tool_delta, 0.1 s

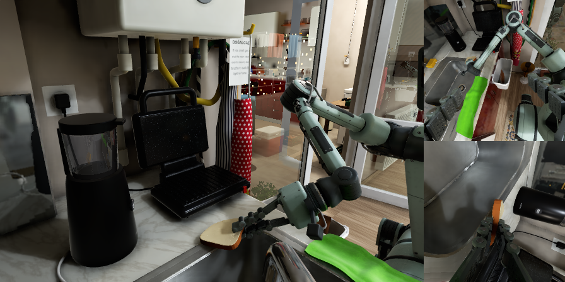R 71 376 507, -86 50 6, -50 -87 3, 9. L 550 11 513, -71 62 34, 44 1 90, 116. Camera 418, 0 31 95, 100 -1 0

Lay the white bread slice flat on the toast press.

R498535481500500500499 L500500500
